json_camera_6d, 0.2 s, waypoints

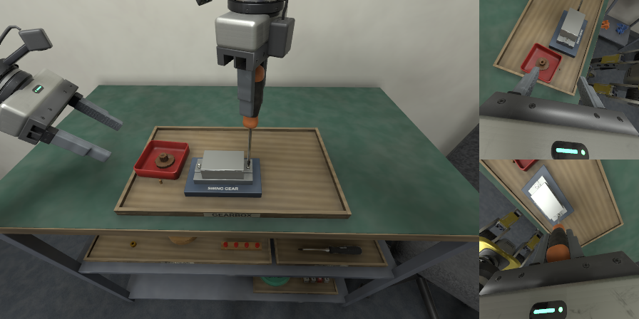R 19 -91 325, 1 69 72, 44 -65 62, 29. L -234 -39 367, 65 45 61, 15 71 -68, 75. Base. Head 3 46. Camera 377, 0 -69 -72
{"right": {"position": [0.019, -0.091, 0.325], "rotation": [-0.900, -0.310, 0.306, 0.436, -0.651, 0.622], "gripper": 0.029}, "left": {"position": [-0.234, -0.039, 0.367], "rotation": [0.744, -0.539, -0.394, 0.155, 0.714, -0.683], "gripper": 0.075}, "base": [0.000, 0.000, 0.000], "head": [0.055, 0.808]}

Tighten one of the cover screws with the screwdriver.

{"right": {"position": [0.019, -0.091, 0.325], "rotation": [-0.997, 0.057, -0.045, -0.073, -0.721, 0.689], "gripper": 0.019}, "left": {"position": [-0.233, -0.039, 0.367], "rotation": [0.749, -0.534, -0.391, 0.153, 0.714, -0.683], "gripper": 0.075}, "base": [0.000, 0.000, 0.000], "head": [0.054, 0.808]}
